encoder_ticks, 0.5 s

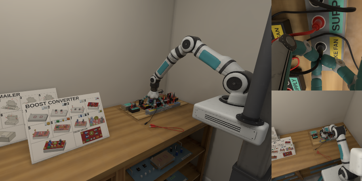R joints 1 54 86 -7 34 -115, 691 -28 70, 13 -7 -99, -49 86 -13, 5, tips 0 -9 131, 107 -34 134, 9 11 134, -5 6 130, -106 -34 134. Torso joints 814. Base. Camera -201 865 570, 76 -59 -28, -61 -79 4
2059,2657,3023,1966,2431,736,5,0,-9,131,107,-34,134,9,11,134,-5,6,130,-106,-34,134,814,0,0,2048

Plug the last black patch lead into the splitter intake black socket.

2059,2678,3018,1964,2421,738,0,0,-1,126,102,-33,138,2,2,127,-1,1,127,-99,-33,140,813,0,0,2048
